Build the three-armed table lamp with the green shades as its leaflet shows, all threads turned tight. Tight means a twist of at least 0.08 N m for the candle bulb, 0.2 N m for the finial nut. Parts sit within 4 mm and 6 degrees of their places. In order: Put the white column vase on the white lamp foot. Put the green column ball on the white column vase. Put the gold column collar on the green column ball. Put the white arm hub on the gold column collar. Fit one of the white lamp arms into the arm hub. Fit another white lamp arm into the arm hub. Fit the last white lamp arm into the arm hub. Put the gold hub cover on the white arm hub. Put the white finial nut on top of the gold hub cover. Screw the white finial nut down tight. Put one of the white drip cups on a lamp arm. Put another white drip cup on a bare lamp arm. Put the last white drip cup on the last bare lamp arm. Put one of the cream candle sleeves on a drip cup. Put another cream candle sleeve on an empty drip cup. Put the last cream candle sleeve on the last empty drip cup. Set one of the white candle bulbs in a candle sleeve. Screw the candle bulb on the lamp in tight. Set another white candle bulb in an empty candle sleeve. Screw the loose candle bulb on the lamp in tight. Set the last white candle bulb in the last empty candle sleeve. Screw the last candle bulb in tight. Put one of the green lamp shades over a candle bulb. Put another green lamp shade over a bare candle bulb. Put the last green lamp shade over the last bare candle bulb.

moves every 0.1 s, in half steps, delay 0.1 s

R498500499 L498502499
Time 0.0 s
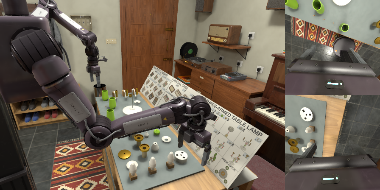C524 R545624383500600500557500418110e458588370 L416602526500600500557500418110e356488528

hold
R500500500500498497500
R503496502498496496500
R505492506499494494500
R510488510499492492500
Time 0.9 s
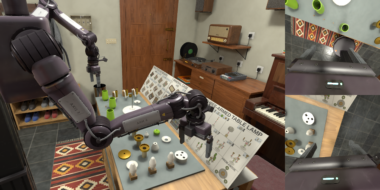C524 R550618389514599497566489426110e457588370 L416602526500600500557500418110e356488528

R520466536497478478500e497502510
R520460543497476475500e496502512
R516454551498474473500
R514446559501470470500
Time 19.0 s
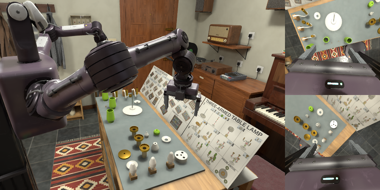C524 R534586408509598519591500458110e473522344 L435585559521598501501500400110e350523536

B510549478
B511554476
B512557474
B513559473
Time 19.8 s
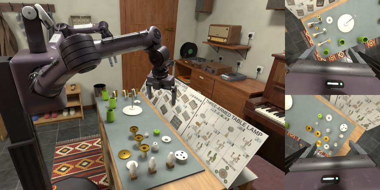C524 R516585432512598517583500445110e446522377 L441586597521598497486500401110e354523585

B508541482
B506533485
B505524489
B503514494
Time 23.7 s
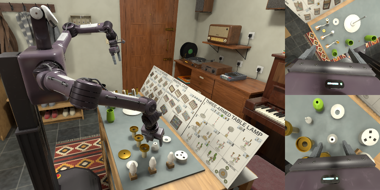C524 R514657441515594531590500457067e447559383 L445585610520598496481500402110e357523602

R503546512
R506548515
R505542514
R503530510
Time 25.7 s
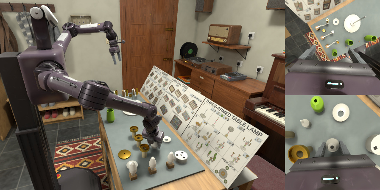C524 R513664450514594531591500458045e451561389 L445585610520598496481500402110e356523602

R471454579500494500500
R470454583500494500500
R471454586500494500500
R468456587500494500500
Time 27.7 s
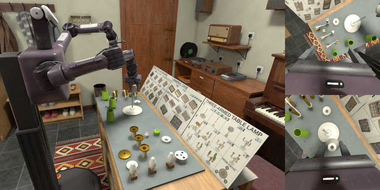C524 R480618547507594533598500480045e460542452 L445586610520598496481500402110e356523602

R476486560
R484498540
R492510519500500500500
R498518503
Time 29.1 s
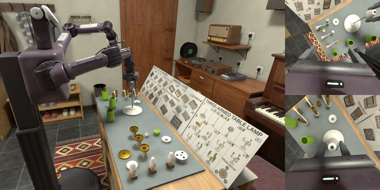C524 R477619557506594534598500482045e457543461 L445586610520598496481500402110e356523602

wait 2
R500504497
R500508497501500498500
R500510497
R500510497
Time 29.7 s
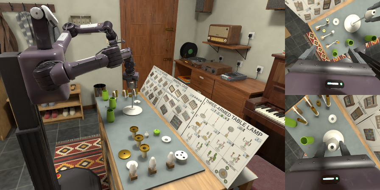C524 R477621558507594534598500482045e457544461 L445586610520598496481500402110e356523602

R500510497
R498512496
hold
hold
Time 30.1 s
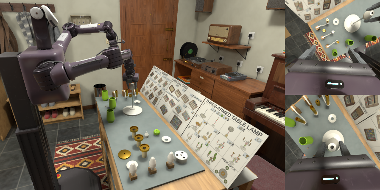C524 R477623558507594534598499482045e457545461 L445586610520598496481500402110e356523602

hold
R498522496e497504510
R498542496503500500500
R497546498510500497500
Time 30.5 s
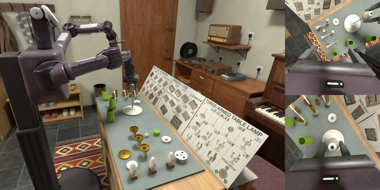C524 R477627558507594535598499482045e458547461 L445585610520598496481500402110e356523602

R498538499517500498500
R500530497522500497500
R498526496526500495500
R497526498526500495500
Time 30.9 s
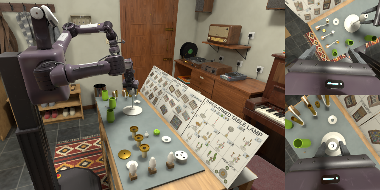C524 R477634558510587549598499482045e462554452 L445585610520598496481500402110e356523602

R498532499525500497500
R498544499518500496500
R498560499510500500500e501538496
R498572499504500501500e497536510
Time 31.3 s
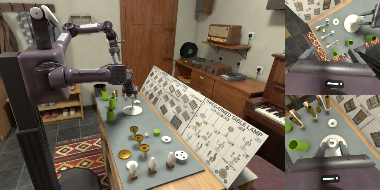C524 R477644558511580560598499482044e464562446 L445585610520598496481500402110e356523602

R498574499503500500500e495540516
R498568499e494538511
R498558499e494534511
R498542499e494524511
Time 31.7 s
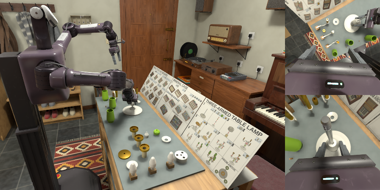C524 R477659558512579560598499482043e463571448 L445586610520598496481500402110e356523602

R498526499502500501515
R498514499
hold
hold
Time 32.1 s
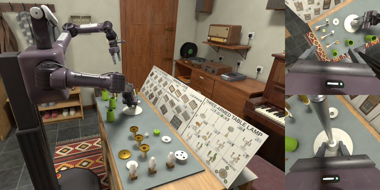C524 R477662558512579560598499482050e462573449 L445586610520598496481500402110e356523602

hold
hold
hold
hold
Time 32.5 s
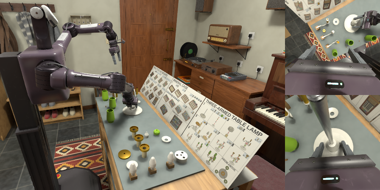C524 R477662558511579561598500482058e462573449 L445586610520598496481500402110e356523602

hold
R497484485
R494468472500500500503
R495456461
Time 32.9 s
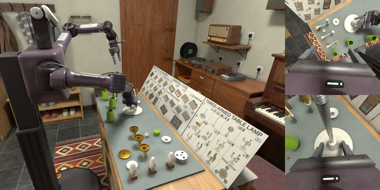C524 R477659555511579560598500482058e463571445 L445586611520598496481500402110e356523602

R497454452
R514466437500494500500e508466441
R533484422500488500500e505472438
R545496416500486500500e501480437
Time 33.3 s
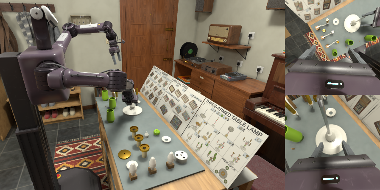C524 R480651542509579561599499486061e465564432 L445586610520598496481500402110e356523601

R548502413500484500500e498486440
R549504411500482500500e496490444
R549506411500480500500e495490451
R551506415500482500500e497488462
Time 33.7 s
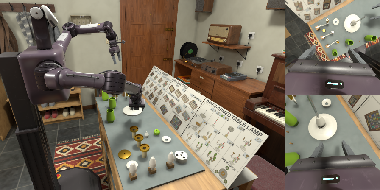C524 R491652523501579562600499500061e464561418 L445586610520598496481500402110e356523602

R551508415500482500500e495490471
R550508413500482500500
R552510414500482500500
R551512415500482500500
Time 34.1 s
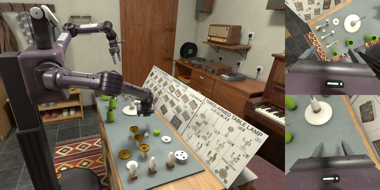C524 R503653504492579561599499514061e462560412 L445586610520598496481500402110e356523602

R551512415500482500500
R551512415500484500500
R550514417500484500500
R546516424500484500500
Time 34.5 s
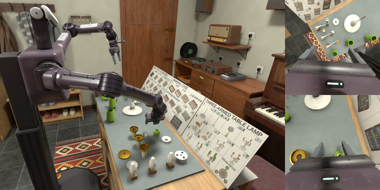C524 R515656486484579560596499527061e462562412 L445585610520598496481500402110e356523602

R540518435500486500500
R530518455498492499500
R518518474
R507512488
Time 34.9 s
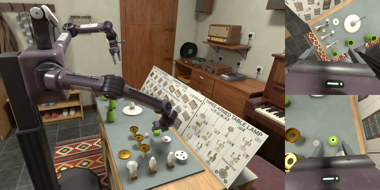C524 R522659476480579558594499533061e463566418 L445586610520598496481500402110e356523602

R499504494500500500500
hold
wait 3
R497502500
hold
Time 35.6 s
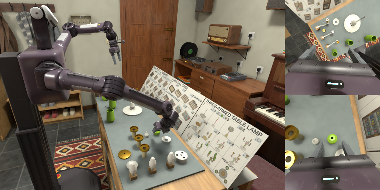C524 R522660475480579558594499533061e463566418 L445585610520598496481500402110e356523602

R497500500
R497500500
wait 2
R494512508
R492526517
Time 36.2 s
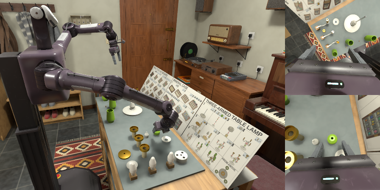C524 R522661476480579558594499533061e464567419 L445585610520598496481500402110e356523602

R490534523499500502500
R488536526
R488530521
R492524514
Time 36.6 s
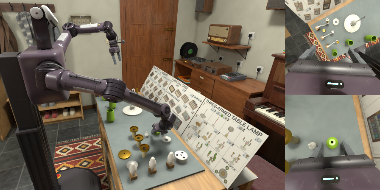C524 R520668481479579558594501533061e464572423 L445586610520598496481500402110e356523602

R495512506
R496504502
hold
R497500498500500500460
R497500498500500500460
R498500499500500500460
hold
